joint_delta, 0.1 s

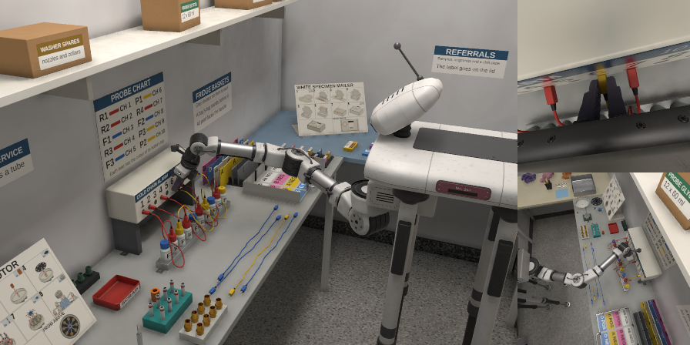R joints 33 102 -84 60 -96 75 29, 987 -32 1030, 48 0 -88, -1 -100 -1, 11. Torso joints 597. Base. Camera 18 1495 1934, 34 -84 -43, -93 -38 0

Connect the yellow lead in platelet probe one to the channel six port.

R510500501519495492510489 B500500500
